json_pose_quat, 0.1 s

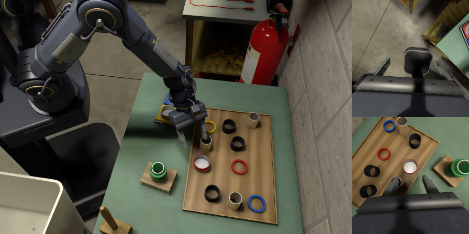R 427 -474 99, 3 -50 -87, -100 -6 0, 65. L 416 158 243, 0 0 -100, 0 -100 0, 110. Base. Camera 168 -881 870, 25 54 -80, 90 -43 -1
{"right": {"position": [0.427, -0.474, 0.099], "rotation": [0.178, 0.703, -0.663, 0.188], "gripper": 0.065}, "left": {"position": [0.416, 0.158, 0.243], "rotation": [0.000, 1.000, 0.000, -0.001], "gripper": 0.110}, "base": [0.000, 0.000, 0.000]}

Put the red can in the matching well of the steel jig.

{"right": {"position": [0.430, -0.515, 0.088], "rotation": [0.178, 0.707, -0.659, 0.187]}}
